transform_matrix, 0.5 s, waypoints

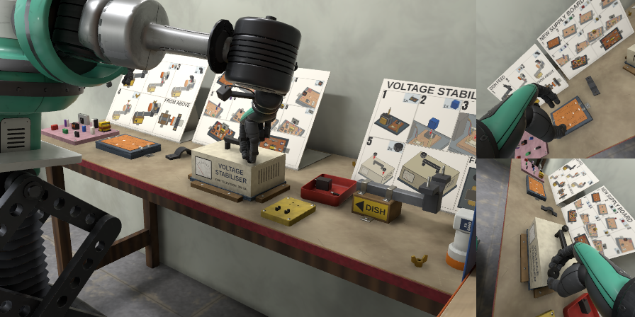R 459 -234 830, -1 0 -100, 59 81 0, 18, tips 14 29 124, 24 60 126, 6 62 125, -10 40 60, -21 39 54. L 449 245 952, -1 0 -100, -100 1 1, 43, tips 15 -18 124, 24 -76 126, 6 -76 125, -10 -40 66, -22 -39 60. Base. Camera -419 -914 1192, 73 60 -32, 64 -77 1
right matrix: -0.811 0.585 -0.006 0.459 0.585 0.811 0.002 -0.234 0.006 -0.002 -1.000 0.830; gripper: 0.018; thumb: 0.014 0.029 0.124; index: 0.024 0.060 0.126; middle: 0.006 0.062 0.125; ring: -0.010 0.040 0.060; little: -0.021 0.039 0.054
left matrix: -0.006 -1.000 -0.006 0.449 -1.000 0.006 -0.001 0.245 0.001 0.006 -1.000 0.952; gripper: 0.043; thumb: 0.015 -0.018 0.124; index: 0.024 -0.076 0.126; middle: 0.006 -0.076 0.125; ring: -0.010 -0.040 0.066; little: -0.022 -0.039 0.060
base: 0.000 0.000 0.000

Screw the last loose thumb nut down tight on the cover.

right matrix: -0.135 0.991 -0.002 0.458 0.991 0.135 0.004 -0.235 0.004 -0.001 -1.000 0.830; gripper: 0.003; thumb: 0.016 0.042 0.121; index: 0.022 0.051 0.123; middle: 0.006 0.054 0.122; ring: -0.011 0.042 0.056; little: -0.021 0.041 0.051
left matrix: -0.006 -1.000 -0.005 0.449 -1.000 0.006 0.000 0.244 0.000 0.005 -1.000 0.953; thumb: 0.015 -0.019 0.125; ring: -0.010 -0.039 0.066; little: -0.021 -0.039 0.059
